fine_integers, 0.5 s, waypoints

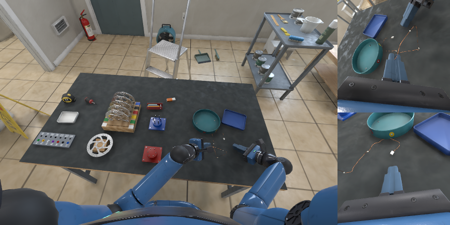R 458 -361 819, 61 57 -55, 68 -73 0, 0. L 426 -182 899, 47 -67 -58, -81 -7 -58, 2. Base. Camera 104 2 1611, 59 2 -81, 4 -100 0
45844,-36140,81894,-23225,-9116,-12578,0,42552,-18215,89914,17469,-20865,14046,173,0,0,0

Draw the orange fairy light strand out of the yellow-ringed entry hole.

46560,-34116,83264,-24619,-8096,-12151,3000,45205,-12934,89926,16722,-20549,13397,21,-1,-2,0
